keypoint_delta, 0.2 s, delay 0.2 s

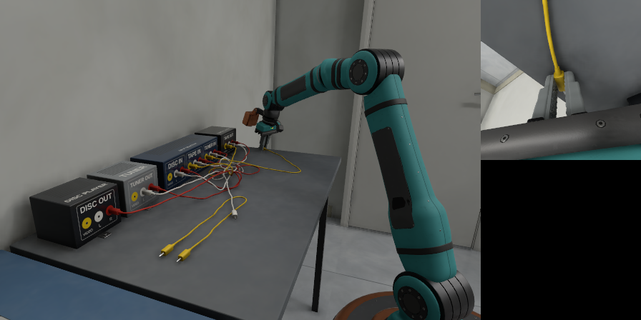R 107 382 1446, -18 96 20, -74 0 -68, 12. Camera 1198, 0 29 96, 100 -1 0

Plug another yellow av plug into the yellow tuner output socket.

R492432484490500492508500507
